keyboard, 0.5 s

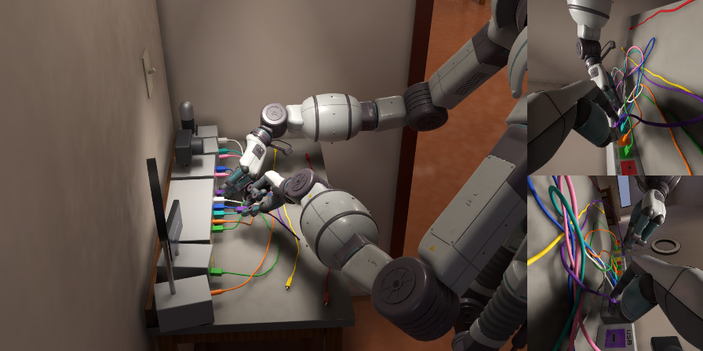R -146 1038 1430, -73 65 -19, 4 -24 -97, 2, tips 17 40 153, 26 70 155, 9 56 79. L -76 997 1294, -75 66 8, 3 15 -99, 3, tips 18 -42 153, 25 -75 155, 9 -56 79. Base. Camera 1084, -2 57 82, 100 4 0

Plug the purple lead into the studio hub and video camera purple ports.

R> a2 r2 s2 k1 e2 x2 thumb 0 7 -3 index 2 -6 -5 L> x3
